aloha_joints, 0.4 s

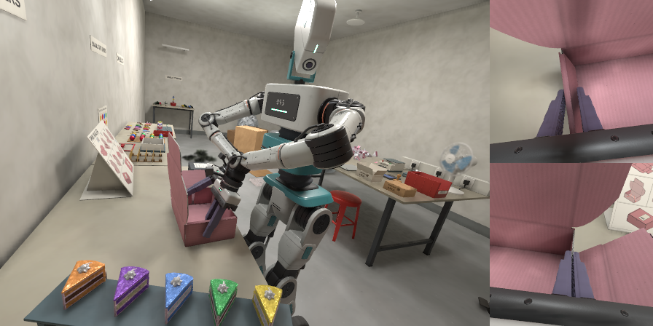R joints 64 28 -125 117 -13 -95 123, 452 -132 807, 88 -5 -48, -6 -100 0, 2. L joints 79 34 -113 110 46 -64 89, 463 126 787, 38 -3 -93, -7 -100 0, 23. Torso joints 386. Base. Camera 713 723 1236, -50 -82 -29, -87 48 13
[1.378, 0.599, -1.971, 1.924, 0.798, -1.112, 1.545, 0.18, 1.109, 0.492, -2.189, 2.044, -0.219, -1.654, 2.143, 0.01, 0.386, 0.000, 0.000, 0.000]

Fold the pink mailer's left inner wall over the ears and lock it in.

[1.209, 0.554, -2.110, 1.912, 0.023, -1.243, 1.823, 0.00, 1.106, 0.490, -2.192, 2.036, -0.220, -1.645, 2.145, 0.00, 0.386, 0.000, 0.000, 0.000]
